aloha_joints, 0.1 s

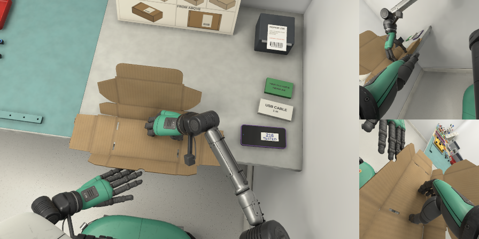R joints 32 32 -42 91 70 -67 -58, 459 -78 817, 9 0 -100, 5 100 1, 70, tips 15 4 124, 20 88 125, 4 90 126, -13 90 122, -28 90 109. L joints -28 36 -25 129 36 -34 -22, 251 45 788, 11 -27 -96, -63 73 -28, 30, tips 55 -104 75, 27 -143 97, 4 -154 102, -17 -143 100, -39 -118 91. Torso joints 307. Base. Camera 148 -140 1829, 34 2 -94, 14 -99 3
[-0.487, 0.627, -0.431, 2.245, 0.629, -0.591, -0.378, 0.31, 0.055, -0.104, 0.075, 0.027, -0.143, 0.097, 0.004, -0.154, 0.102, -0.017, -0.143, 0.100, -0.039, -0.118, 0.091, 0.567, 0.554, -0.732, 1.589, 1.214, -1.177, -1.015, 0.73, 0.015, 0.004, 0.124, 0.020, 0.088, 0.125, 0.004, 0.090, 0.126, -0.013, 0.090, 0.122, -0.028, 0.090, 0.109, 0.307, 0.000, 0.000, 0.000]

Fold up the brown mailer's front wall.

[-0.418, 0.613, -0.412, 2.256, 0.662, -0.661, -0.369, 0.31, 0.055, -0.104, 0.075, 0.027, -0.143, 0.097, 0.004, -0.154, 0.102, -0.018, -0.146, 0.096, -0.040, -0.124, 0.083, 0.564, 0.547, -0.742, 1.565, 1.206, -1.170, -1.028, 0.74, 0.015, 0.005, 0.124, 0.021, 0.093, 0.125, 0.004, 0.089, 0.126, -0.013, 0.091, 0.122, -0.028, 0.092, 0.108, 0.305, 0.000, 0.000, 0.000]
